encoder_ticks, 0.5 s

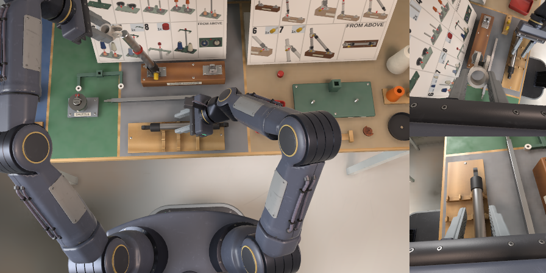R joints -11 41 -1 109 45 34 61, 436 16 883, 1 68 -73, 100 -1 0, 36. L joints 2 42 10 40 3 95 106, 606 176 1133, 5 -50 -87, -98 -18 5, 31. Torso joints 492. Base. Camera 124 -56 1989, 24 0 -97, -4 -100 -1
1927,2519,2034,3289,2565,2430,2739,36,2068,2523,2161,2507,2079,3123,3259,31,492,0,0,2048

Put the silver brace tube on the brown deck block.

1936,2596,2072,3271,2603,2368,2699,0,2039,2547,2162,2495,2083,3110,3287,0,492,0,0,2048
